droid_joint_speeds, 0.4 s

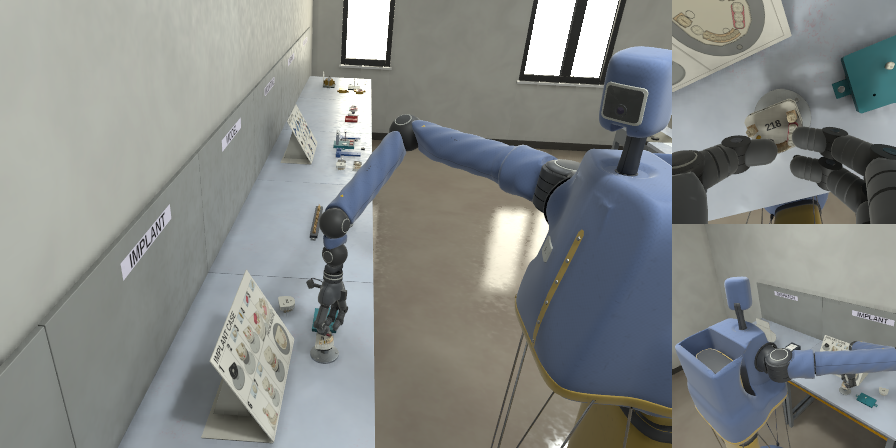R joints 94 51 -120 112 -58 -6 -98, 668 -299 91, 3 10 -99, -43 -90 -11, 12, tips 0 -18 159, 15 17 160, -15 17 161. Torso joints 831. Base. Camera 607 1046 1139, 4 -89 -45, -100 -6 4

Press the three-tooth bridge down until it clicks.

[-0.06, 0.04, 0.02, 0.02, 0.11, -0.04, 0.00, 0.92, 0.000, 0.000, 0.000, 0.000, 0.000, 0.000, 0.000, 0.000, 0.000, 0.000, 0.000, 0.000, 0.000]
